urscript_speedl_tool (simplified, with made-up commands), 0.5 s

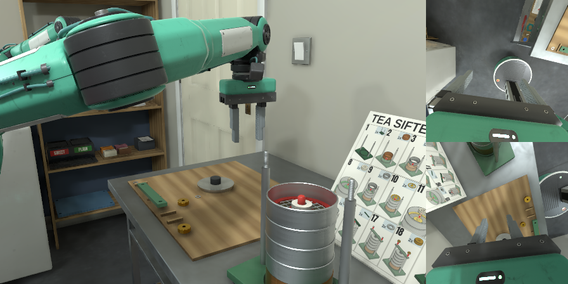R 71 191 754, 0 100 0, -96 0 -27, 44. L -475 144 1245, 0 100 0, 51 0 -86, 110. Base. Camera 419, -1 26 97, 100 2 0

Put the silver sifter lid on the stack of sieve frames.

right: speedl(in_tool([-0.216, -0.001, 0.112, 0.00, -0.01, -0.11]), a=5)
right: rq_move(154)
left: speedl(in_tool([0.000, 0.000, 0.000, 0.00, 0.00, 0.00]), a=5)
left: rq_move(0)
set_base([0.000, 0.000, 0.000])
